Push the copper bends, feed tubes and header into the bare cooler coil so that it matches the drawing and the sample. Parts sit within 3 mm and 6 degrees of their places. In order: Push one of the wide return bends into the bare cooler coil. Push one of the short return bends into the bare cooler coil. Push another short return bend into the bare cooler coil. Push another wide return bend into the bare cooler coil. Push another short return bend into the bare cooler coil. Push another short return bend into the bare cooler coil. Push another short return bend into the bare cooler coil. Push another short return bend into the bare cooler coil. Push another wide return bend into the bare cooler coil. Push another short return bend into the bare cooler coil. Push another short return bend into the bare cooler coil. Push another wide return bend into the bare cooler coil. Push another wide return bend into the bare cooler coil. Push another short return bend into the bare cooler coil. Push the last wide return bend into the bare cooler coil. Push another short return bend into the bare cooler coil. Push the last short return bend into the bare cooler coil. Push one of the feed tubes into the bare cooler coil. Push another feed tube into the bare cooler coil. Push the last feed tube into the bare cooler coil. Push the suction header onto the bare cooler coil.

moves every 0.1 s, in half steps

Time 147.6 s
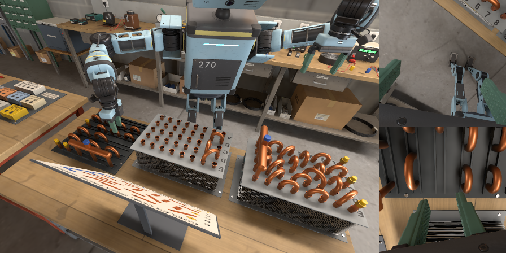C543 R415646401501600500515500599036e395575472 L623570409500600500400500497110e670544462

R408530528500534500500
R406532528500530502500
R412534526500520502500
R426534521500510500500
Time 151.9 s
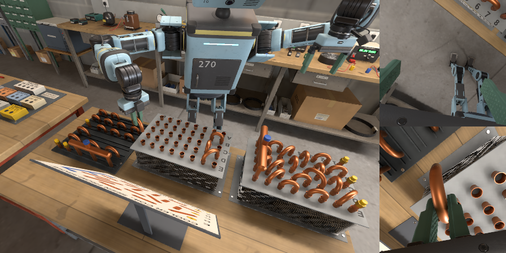C543 R449626390499600500570501571014e403572454 L623570409500600500400500497110e670543462

R600478471502522498500
R600484469500522500500
R600492469500522500500
R600496469500522500500e565492434
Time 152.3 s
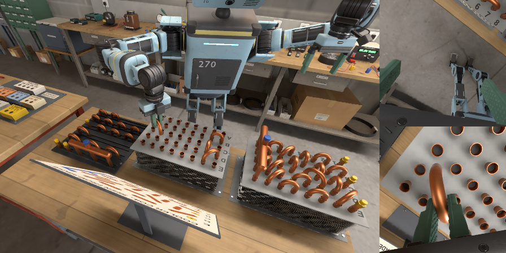C543 R470624383500600500581500558014e415572438 L623570409500600500400500497110e670543462

R602498469500522500500
R602498469498520500500
R602500469498518498500
R598500469500516498500
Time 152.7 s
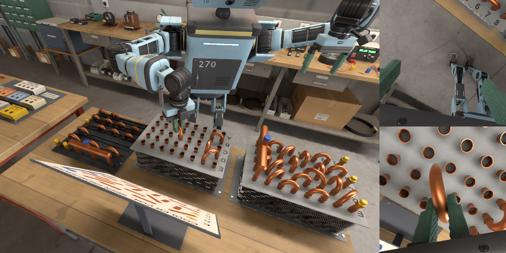C543 R493623376500600500589500546014e431571425 L623570409500600500400500497110e670543462

R590506472500510500500
R574512479
R545522487498502500500
R518526493
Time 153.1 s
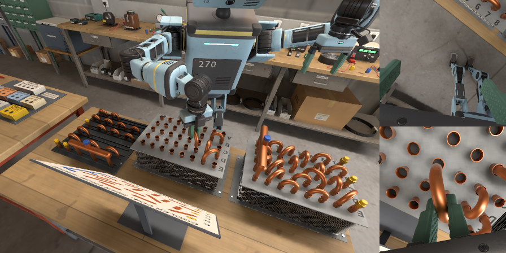C543 R506627372500600500591500542014e445572418 L624570409500600500400500497110e670543462

R504518498
R500506500
hold
hold
R498508502
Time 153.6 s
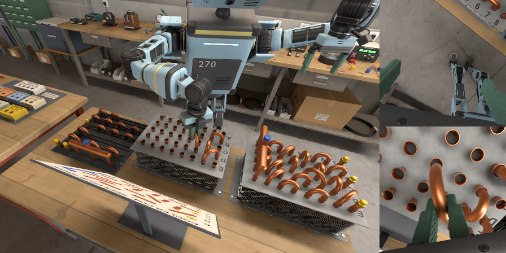C543 R506628372500600500591500542014e445574418 L623570409500600500400500497110e670543462

R498514504
R498514504
R500510502
R500512500
